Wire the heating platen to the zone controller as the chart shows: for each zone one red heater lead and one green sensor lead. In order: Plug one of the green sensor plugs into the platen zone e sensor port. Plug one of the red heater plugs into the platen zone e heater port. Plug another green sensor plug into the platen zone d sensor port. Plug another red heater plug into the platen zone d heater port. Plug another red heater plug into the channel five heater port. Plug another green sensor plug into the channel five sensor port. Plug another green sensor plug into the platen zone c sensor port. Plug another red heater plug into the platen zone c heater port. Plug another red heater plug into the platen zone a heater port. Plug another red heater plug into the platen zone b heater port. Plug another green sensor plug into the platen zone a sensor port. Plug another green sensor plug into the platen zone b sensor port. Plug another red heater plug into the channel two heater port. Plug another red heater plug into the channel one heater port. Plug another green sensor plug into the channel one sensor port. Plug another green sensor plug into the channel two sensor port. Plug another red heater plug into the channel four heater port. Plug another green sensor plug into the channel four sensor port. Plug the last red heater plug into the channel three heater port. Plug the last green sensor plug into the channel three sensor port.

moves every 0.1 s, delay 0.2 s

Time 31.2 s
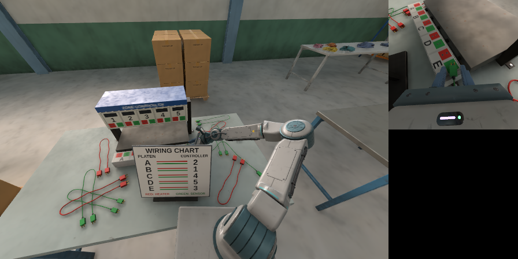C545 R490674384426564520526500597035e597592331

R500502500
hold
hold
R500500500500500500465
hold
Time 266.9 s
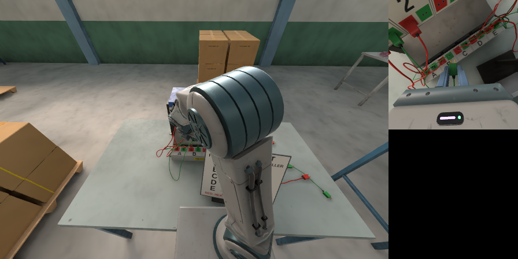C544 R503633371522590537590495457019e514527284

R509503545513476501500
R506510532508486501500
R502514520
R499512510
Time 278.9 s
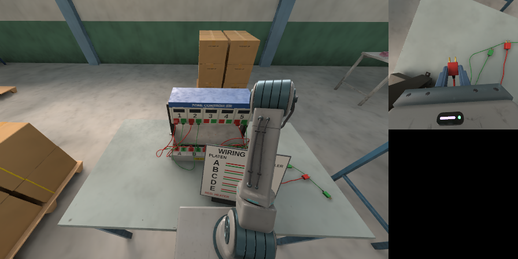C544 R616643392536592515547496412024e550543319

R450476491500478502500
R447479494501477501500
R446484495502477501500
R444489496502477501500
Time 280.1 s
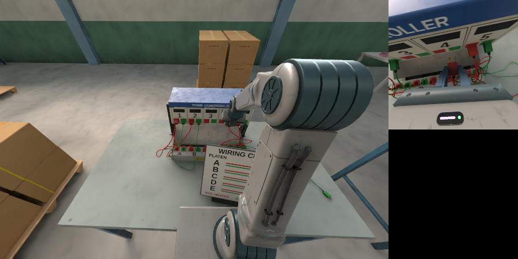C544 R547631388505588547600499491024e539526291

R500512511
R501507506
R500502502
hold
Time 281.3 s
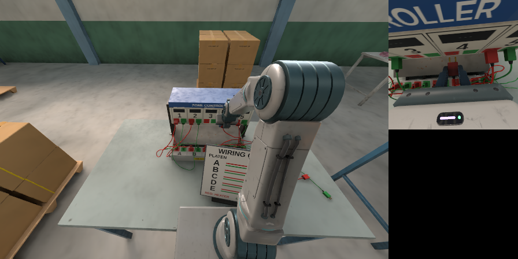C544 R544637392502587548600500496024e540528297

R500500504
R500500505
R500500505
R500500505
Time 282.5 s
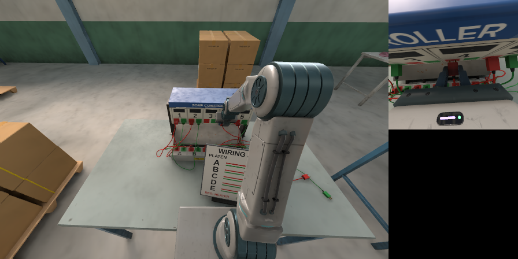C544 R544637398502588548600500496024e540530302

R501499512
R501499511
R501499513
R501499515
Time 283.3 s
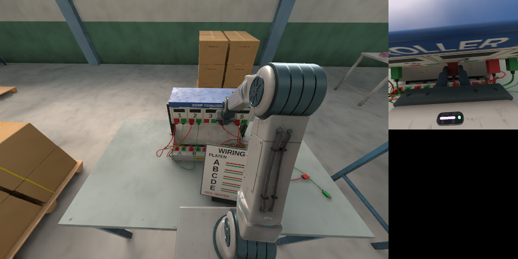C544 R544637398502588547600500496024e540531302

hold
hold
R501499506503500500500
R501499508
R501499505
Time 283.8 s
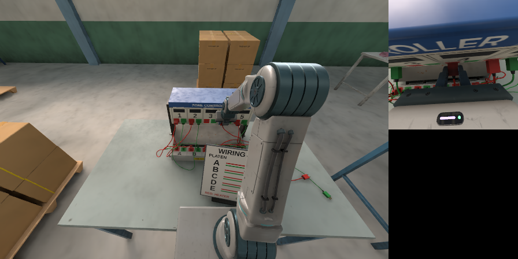C544 R544637399502588548600500496024e540531302

R500499501
R500499500
hold
hold
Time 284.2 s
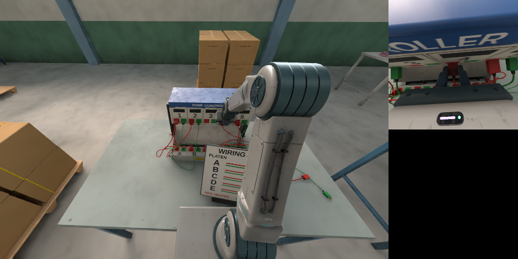C545 R544637398502587549600500496024e540530301

R500498500501500500510
hold
hold
hold
R500498499
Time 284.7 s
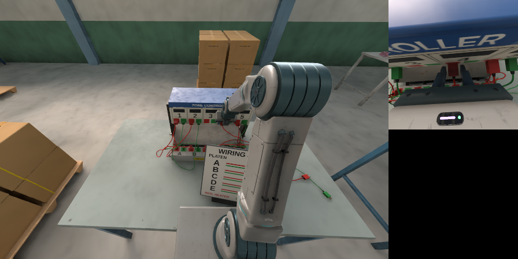C544 R544636398502587550600500496034e540530301

R500494497
R500485493
R500476489
R507475486500502501500
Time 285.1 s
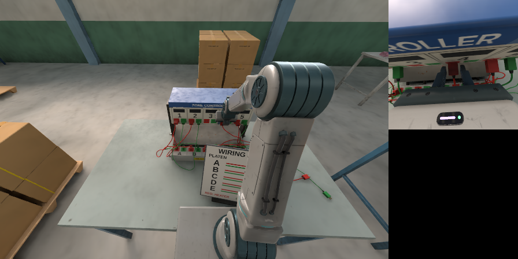C545 R544635397502587550600500496034e540529298

R519481486499506502500
R536492487499512503500
R553503486500519505500
R563510484501522505500
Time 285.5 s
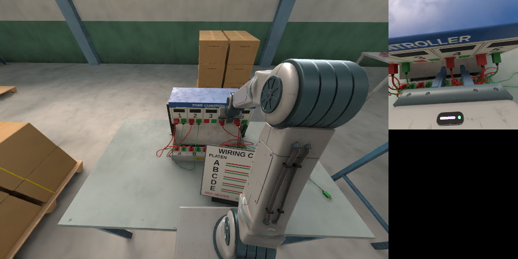C544 R550625392503587549599502490034e541526290

R567514484502523505500
R566518483502524504500
R565520483501524503500
R564522483501524502500
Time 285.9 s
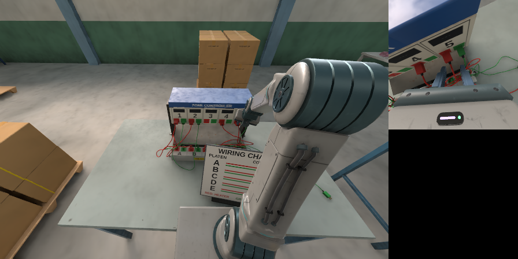C544 R577630385513587548590510458034e547527291

R564525483501524501500
R562528483501524501500
R561530482500524500500
R559532480499524499500
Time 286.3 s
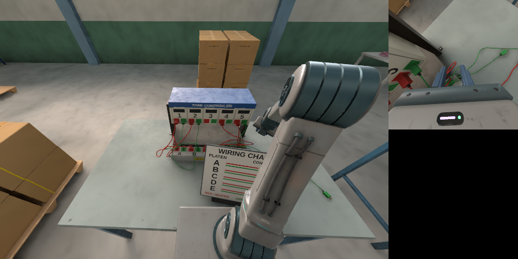C544 R604641377527587542568514428034e554531299

R558532479499525498500
R556535477497525498500
R552538475495525499500
R545540475494524499500
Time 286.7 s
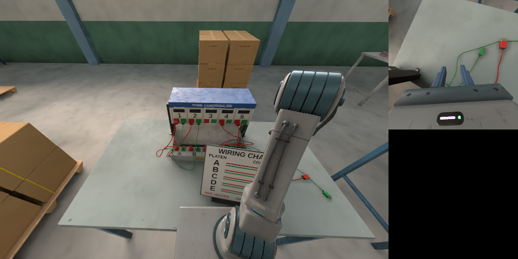C544 R631654367541587528537512408034e560542315

R536540477494522499500
R524533482494517499500
R514523488496512499500
R507512494498507499500
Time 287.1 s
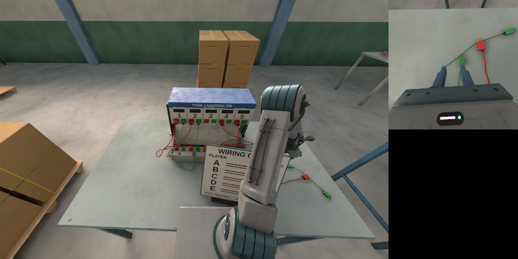C545 R649672356547588505504504400034e563559332

R502505497
R500501500
hold
hold
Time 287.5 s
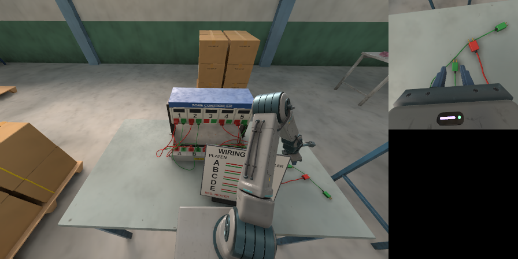C545 R651676354548588499495501400034e562564336

hold
R501505500500501500503
R502511499500502500500
R503517499500504500500
R504520498500505500500
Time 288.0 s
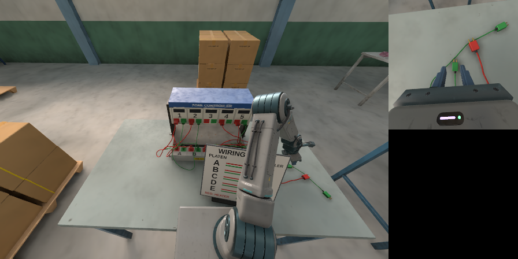C544 R652678354548587498495501400037e563566337

R503517498500504500500
R503513499500503500500
R502511499500502500500
R501511500
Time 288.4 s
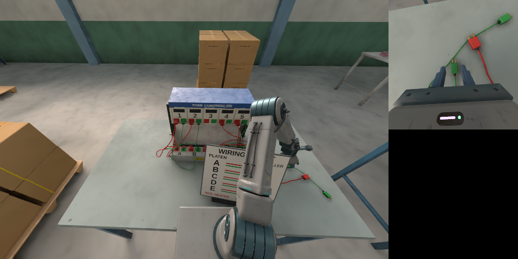C545 R653685353548588495488501401037e565573341

R500510500500501500500
R499509500
R499506500
R500504500
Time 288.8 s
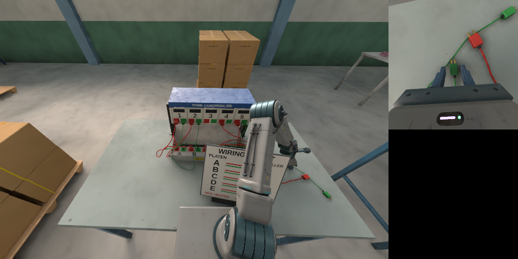C544 R654690353548587494486501401037e566576342

R500502500
hold
R500502500500500500463
hold
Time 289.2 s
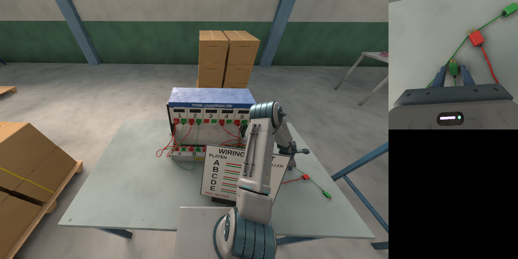C544 R654691353548587494486501401037e566577343

hold
hold
R500501501
R500498501
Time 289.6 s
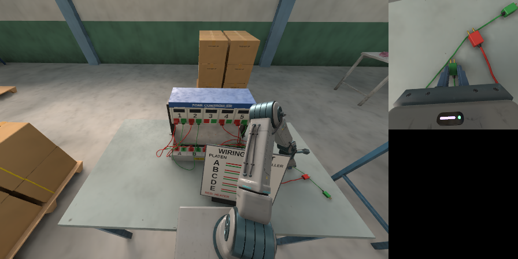C544 R654691353548587493486500401019e566577343

R500493501
R500485500
R500480499
R500478499
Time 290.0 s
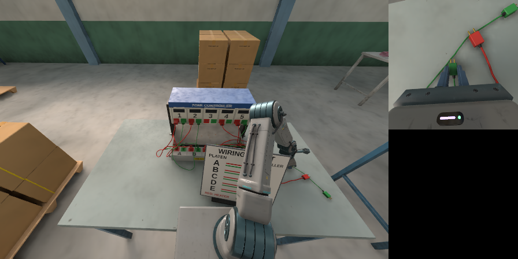C545 R654689353548587494486501401019e565574342

R501480500
R500488501
R500496500
hold
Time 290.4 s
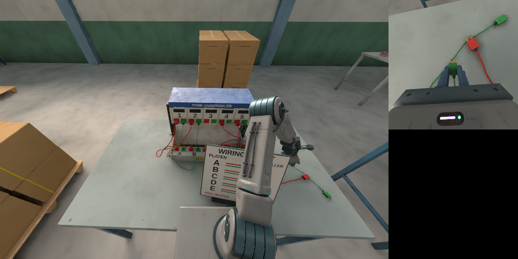C544 R654680353548587494486501401019e563570340

hold
R495493502500497501500
R488484505500493502500
R479472508500487503500
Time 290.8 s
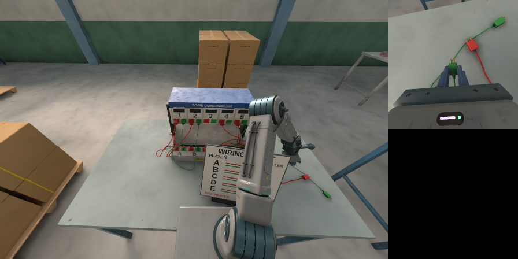C545 R653680353548588494487501401019e562568339

R472463510501483504500
R468460511501481504500
R466461512501479504500
R462464514501478504500
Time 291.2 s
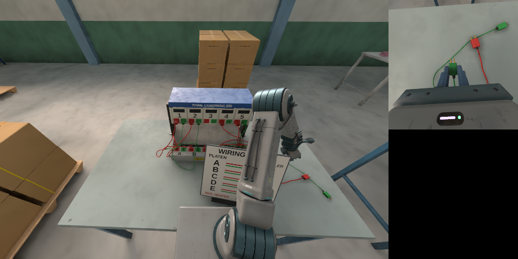C545 R643667357544590505508502400019e558551327

R458467513501478503500
R455471513501477502500
R453473513501477502500
R453475513501478502500
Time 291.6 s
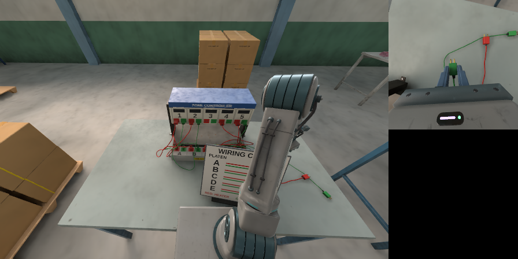C544 R626652363536591520540504408019e553537310

R452476512501478501500
R451477511501477500500
R451478510501477500500
R450481509501478500500
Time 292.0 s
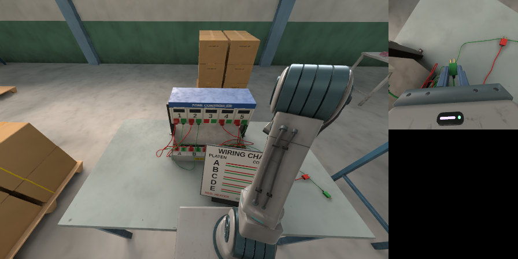C545 R605641369526591532569506427019e548529296

R448484509501478499500
R447487510501477498500
R447491511501477498500
R447496514502477498500
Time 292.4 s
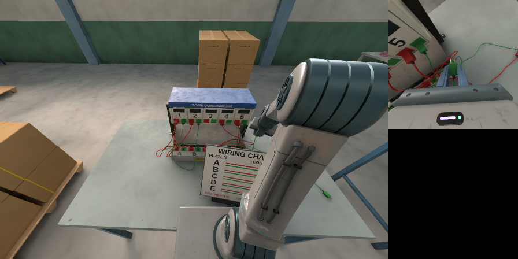C544 R583633373515590540589505455019e544525286

R450502518502478497500
R459508526503483497500
R470512531504487498500
R484511528
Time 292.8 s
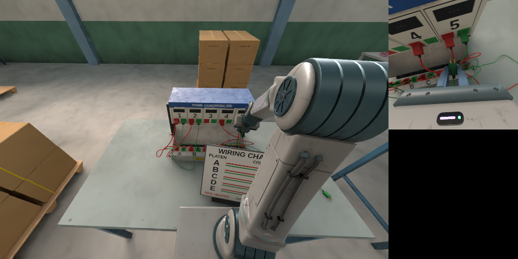C544 R561632380505589546599501487019e542525288

R496507522501498500500
R500503515
R501502509
hold
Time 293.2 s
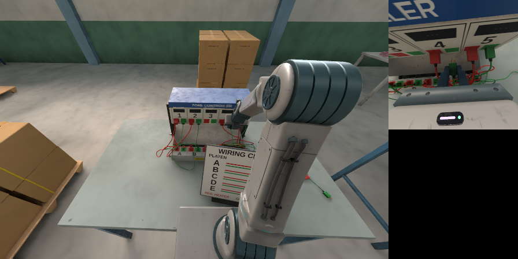C544 R555636391502587548600500496019e543529297

hold
hold
hold
hold
R500500501
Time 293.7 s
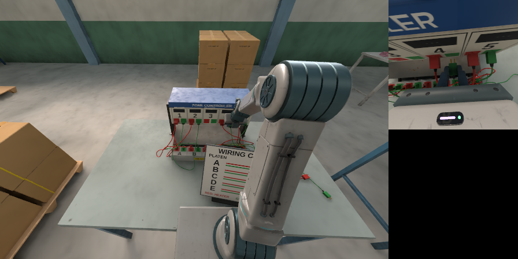C544 R555636393502587549600500496019e543529298

R500501502501500500500
R500501503
R501500504501500500500
R501499505
R500500506
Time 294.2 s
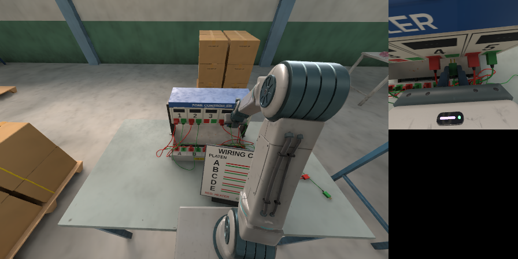C544 R555637394502587550600500496019e544529298

R500500506
R500500505
R500499506
R500499507
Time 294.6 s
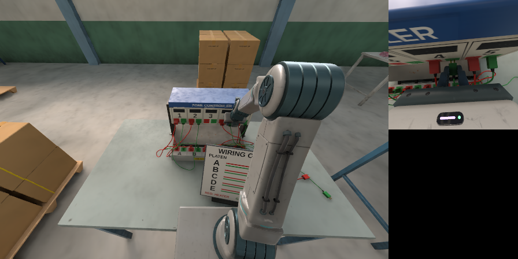C544 R556637396502587549600500496019e544530300

R500500508
R501500509
R501500510
R501500511
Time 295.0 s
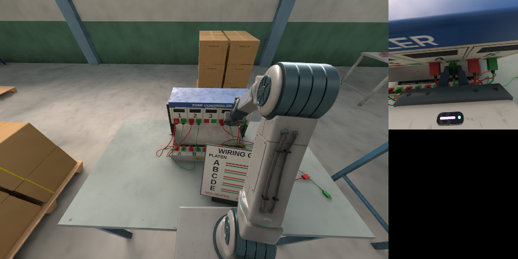C544 R556637398502587549600500496019e544531302

R501500511
R501499511
R501499513
R501499515
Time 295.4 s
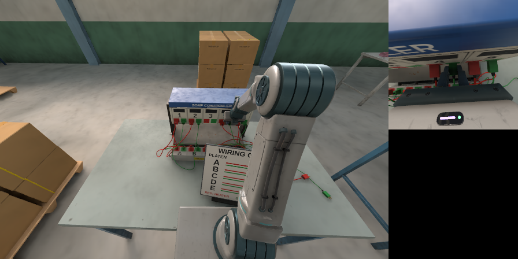C544 R556637399502588548600501496019e544531304

R500501503501500500500
R500500502502500500500
hold
R500500503
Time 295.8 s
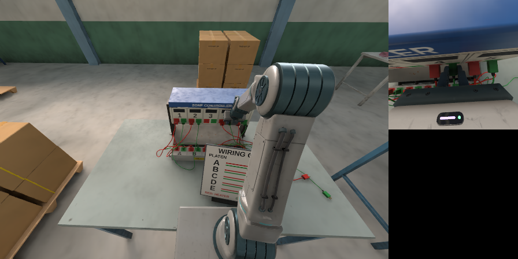C544 R556637398502588548600501496019e543531302

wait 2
R500499506502500499500
R500499508
R500499504
R500499500
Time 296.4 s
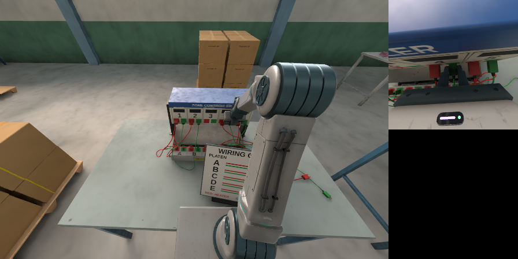C544 R556637399502588548600500496019e543531303

R500499499
hold
R500499499
hold
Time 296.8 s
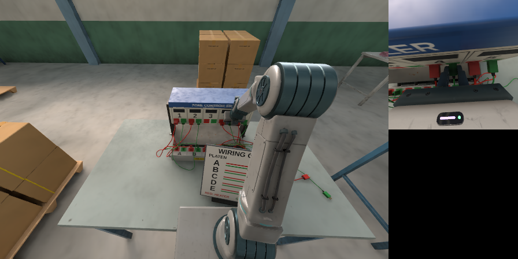C545 R556637398502587549600500496019e543531301

R500499499500500500510
hold
hold
hold
R500499500
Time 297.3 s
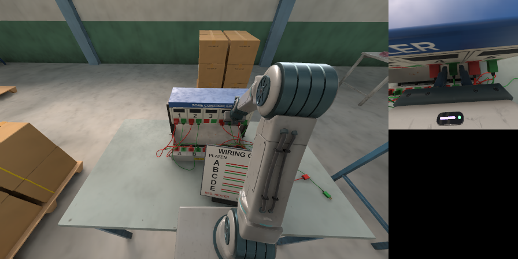C544 R556636398502587549600500496029e543531301

R500495498
R500490495
R500482491
R502475488
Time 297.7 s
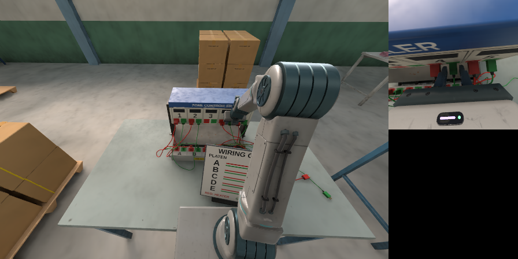C545 R556634397502587549600500496029e543530299

R510478486500502501500
R522487486499504502500
R540500487499507504500
R555510486499510505504
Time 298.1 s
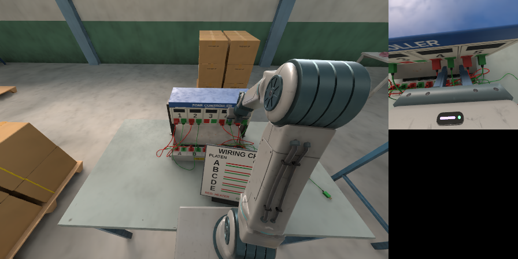C544 R560626391503587549600501493029e543526291

R562517484500512504500
R562520484500512504504
R561522484501512503500
R561525484501513502503
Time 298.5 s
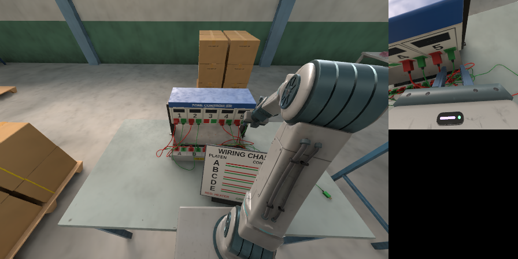C544 R585632385505588548597508476036e553528293

R560527484501513500500
R559529483501513499500
R558530481501515498500
R557531479501516498500
